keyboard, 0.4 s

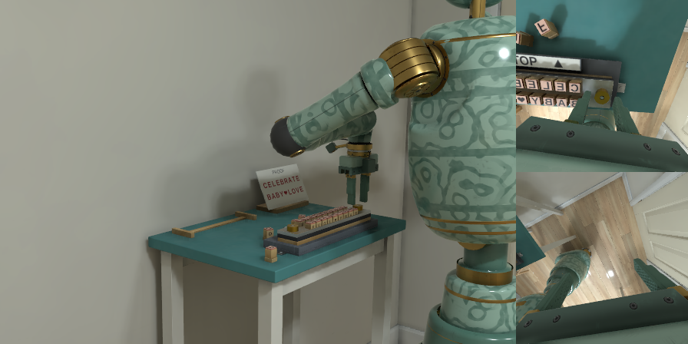R 683 96 1985, 0 100 0, 78 0 63, 110. L 271 362 1678, 0 100 0, 75 0 66, 40. Base. Camera 438, 0 17 99, 100 -1 0

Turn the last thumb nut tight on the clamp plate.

L> d3 r52 s3 e27 z31
